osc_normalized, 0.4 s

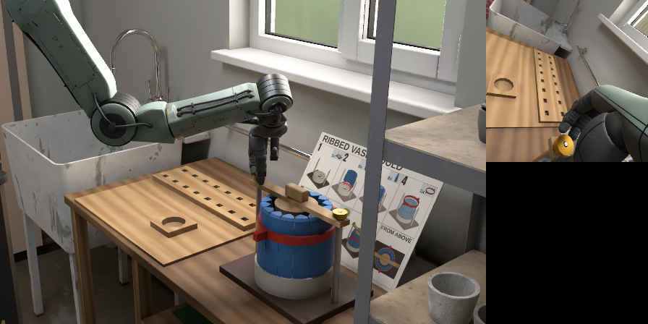R 476 -338 245, 0 0 -100, 78 63 0, 35, tips 19 29 148, 31 84 150, 9 84 150, -13 48 79. Camera -701 -1155 814, 75 56 -35, 59 -80 0

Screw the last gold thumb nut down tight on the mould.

[0.000, 0.000, -0.006, 0.000, 0.000, 0.000, 0.58, 0.004, 0.035, 0.005, 0.000, -0.050, -0.003, 0.000, -0.046, 0.000, 0.000, 0.000, 0.000]
